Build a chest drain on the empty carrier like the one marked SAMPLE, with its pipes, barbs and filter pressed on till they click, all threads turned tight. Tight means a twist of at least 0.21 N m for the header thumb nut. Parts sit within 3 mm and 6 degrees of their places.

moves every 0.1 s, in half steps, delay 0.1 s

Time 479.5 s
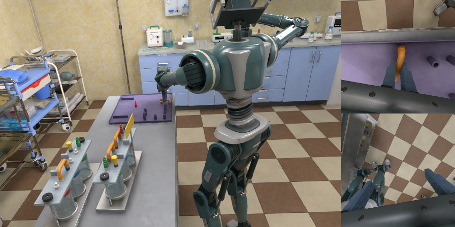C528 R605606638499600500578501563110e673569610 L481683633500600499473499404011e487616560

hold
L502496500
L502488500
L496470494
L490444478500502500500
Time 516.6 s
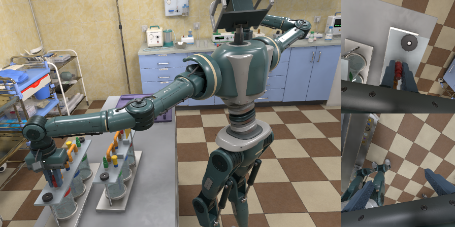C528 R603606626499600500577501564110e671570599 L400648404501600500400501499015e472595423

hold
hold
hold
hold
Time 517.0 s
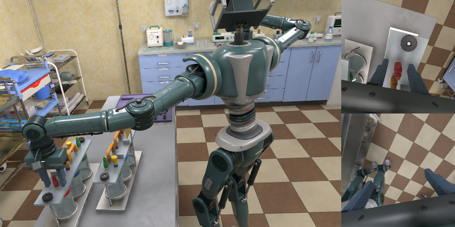C528 R603606626499600500577501564110e671570599 L400648403501600500400501499046e472595423

hold
hold
L500490500
L500472500
L500448502
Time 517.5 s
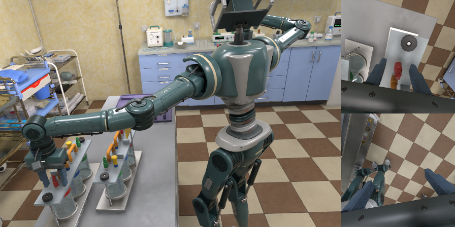C528 R603606626499600500577501564110e671570599 L400647403501600500400501499050e472595423

L500424506
L498418522
L496428548
L496442570e490500508
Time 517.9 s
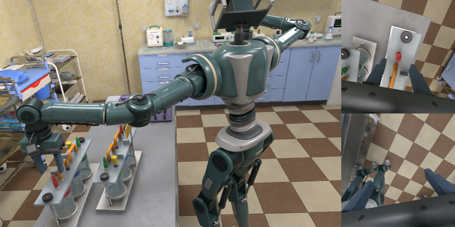C528 R603606626499600500577501564110e671570599 L400631407500600500400500499050e471591424

L497456584500500498500
L495468592
L495476594
L495484594
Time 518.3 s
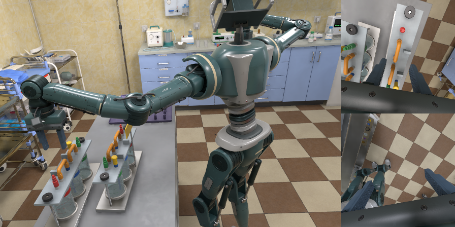C528 R603606626499600500577501564110e671570599 L399622423501600499400501499050e469592425

L495492592
L494504578
L496518552
L498520528
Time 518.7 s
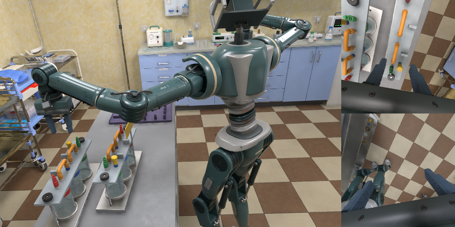C528 R603606626499600500577501564110e671570599 L398621444501600499400501499050e466590428

hold
hold
hold
L510496524500500500540
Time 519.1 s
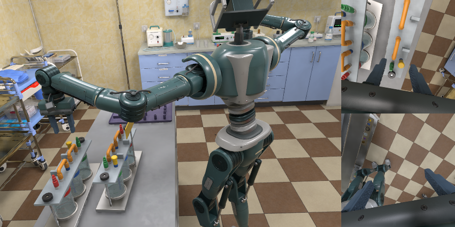C528 R603606626499600500577501564110e671570599 L397623446501600500400501499050e466590428

L520490550
L530484572
L537482588
L541482596
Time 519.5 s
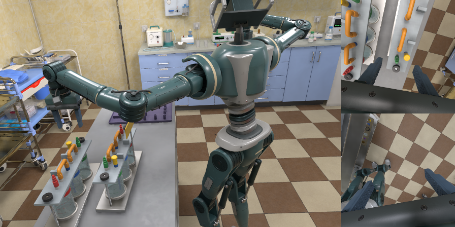C528 R603606626499600500577501564110e671570599 L401621456501600499400501499071e466590428

L541482596
L541482596
L541482596
L541484596
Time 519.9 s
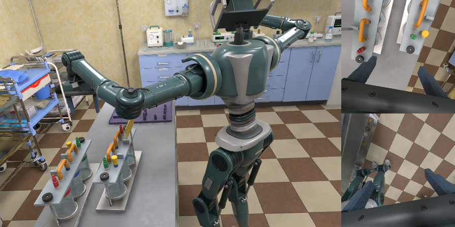C528 R603606626499600500577501564110e671570599 L410617477500600499400500499090e463589431

L541488594
L541494594
L537498592e472486544
L528510572e482488532
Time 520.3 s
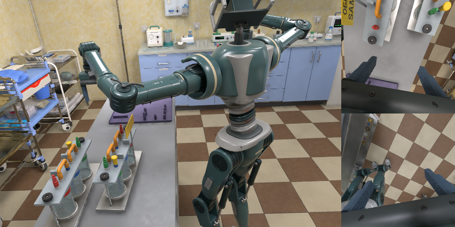C528 R603606626499600500577501564110e671570599 L420615500500600499400500499090e455586442

L518520544e490494520
L510516520e496498508
hold
hold
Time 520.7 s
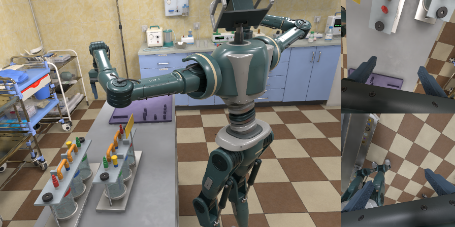C528 R603606626499600500577501564110e671570599 L424618509501600499400501499090e454585444

hold
hold
hold
hold
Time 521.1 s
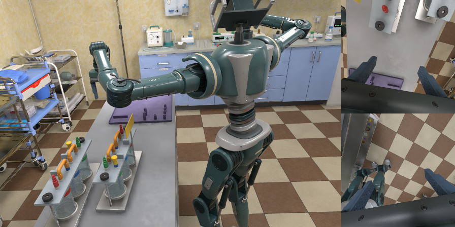C528 R603606626499600500577501564110e671570599 L424618509501600500400501499090e454585444

hold
hold
hold
hold
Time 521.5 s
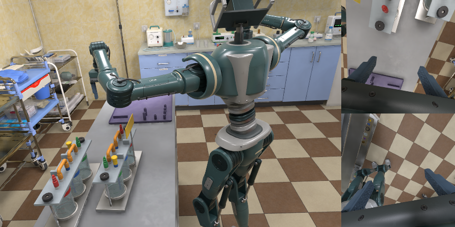C528 R603606626499600500577501564110e671570599 L424618509501600500400501499090e454585444

done
